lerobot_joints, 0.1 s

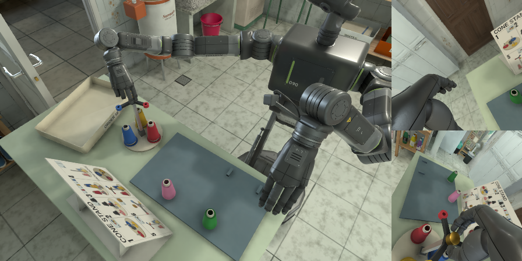R joints 85 58 -40 39 90 -108 -75, 483 -545 249, 0 1 -100, 49 87 1, 26, tips 15 26 124, 24 67 126, 6 67 125, -10 41 65, -22 39 59. L joints 95 8 -46 65 43 -105 37, 604 72 380, 0 0 -100, -100 0 0, 96, tips 15 12 123, 21 -106 124, 4 -106 125, -13 -107 122, -28 -104 102. Torso joints 338. Camera 938 78 941, -51 -36 -78, -56 83 -1
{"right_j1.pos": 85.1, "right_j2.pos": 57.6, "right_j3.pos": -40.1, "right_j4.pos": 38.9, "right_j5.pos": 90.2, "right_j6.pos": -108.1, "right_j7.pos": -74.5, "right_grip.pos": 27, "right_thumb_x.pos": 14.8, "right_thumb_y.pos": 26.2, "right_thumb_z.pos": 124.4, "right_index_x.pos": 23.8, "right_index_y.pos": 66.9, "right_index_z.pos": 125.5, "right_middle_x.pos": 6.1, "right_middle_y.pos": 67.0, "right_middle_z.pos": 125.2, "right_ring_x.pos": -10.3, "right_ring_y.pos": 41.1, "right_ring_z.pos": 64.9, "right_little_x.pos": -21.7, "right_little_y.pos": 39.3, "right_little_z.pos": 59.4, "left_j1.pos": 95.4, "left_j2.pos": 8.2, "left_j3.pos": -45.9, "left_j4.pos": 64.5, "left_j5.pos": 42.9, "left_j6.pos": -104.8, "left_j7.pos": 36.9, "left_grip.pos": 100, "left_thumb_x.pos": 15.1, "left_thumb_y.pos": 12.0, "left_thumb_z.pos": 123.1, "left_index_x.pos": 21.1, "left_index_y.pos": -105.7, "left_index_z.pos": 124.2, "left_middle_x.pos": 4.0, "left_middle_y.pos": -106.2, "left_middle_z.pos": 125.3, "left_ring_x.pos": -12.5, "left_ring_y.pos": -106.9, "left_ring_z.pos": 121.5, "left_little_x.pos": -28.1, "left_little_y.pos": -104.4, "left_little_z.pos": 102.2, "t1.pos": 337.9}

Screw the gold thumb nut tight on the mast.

{"right_j1.pos": 86.0, "right_j2.pos": 56.9, "right_j3.pos": -40.6, "right_j4.pos": 37.4, "right_j5.pos": 89.4, "right_j6.pos": -109.1, "right_j7.pos": -76.5, "right_grip.pos": 17, "right_thumb_x.pos": 14.8, "right_thumb_y.pos": 31.2, "right_thumb_z.pos": 124.4, "right_index_x.pos": 23.8, "right_index_y.pos": 61.9, "right_index_z.pos": 125.5, "right_middle_x.pos": 6.1, "right_middle_y.pos": 62.0, "right_middle_z.pos": 125.2, "right_ring_x.pos": -10.3, "right_ring_y.pos": 40.4, "right_ring_z.pos": 65.8, "right_little_x.pos": -21.4, "right_little_y.pos": 38.7, "right_little_z.pos": 60.1, "left_j1.pos": 95.5, "left_j2.pos": 8.1, "left_j3.pos": -45.9, "left_j4.pos": 64.6, "left_j5.pos": 42.9, "left_j6.pos": -104.9, "left_j7.pos": 37.0, "left_grip.pos": 100, "left_thumb_x.pos": 15.1, "left_thumb_y.pos": 12.0, "left_thumb_z.pos": 123.1, "left_index_x.pos": 21.1, "left_index_y.pos": -105.7, "left_index_z.pos": 124.2, "left_middle_x.pos": 4.0, "left_middle_y.pos": -106.2, "left_middle_z.pos": 125.3, "left_ring_x.pos": -12.5, "left_ring_y.pos": -106.9, "left_ring_z.pos": 121.5, "left_little_x.pos": -28.1, "left_little_y.pos": -104.4, "left_little_z.pos": 102.2, "t1.pos": 337.9}
